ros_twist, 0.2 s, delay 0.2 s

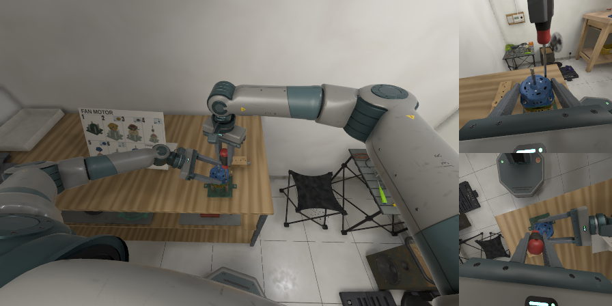R 507 152 1116, 0 0 -100, 18 98 0, 31. L 531 188 973, 23 -85 -47, -97 -26 0, 83. Base. Head 16 51. Camera 130 25 1643, 61 18 -78, 28 -96 0

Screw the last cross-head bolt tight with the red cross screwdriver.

right_twist: {linear: {x: 0.000, y: 0.000, z: 0.000}, angular: {x: 0.00, y: 0.00, z: 0.71}}
right_gripper: {position: 0.000}
left_twist: {linear: {x: 0.000, y: 0.000, z: 0.000}, angular: {x: 0.00, y: 0.00, z: 0.00}}
left_gripper: {position: 0.073}
cmd_vel: {linear: {x: 0.000, y: 0.000}, angular: {z: 0.00}}
head: {pan: 0.00, tilt: 0.00}
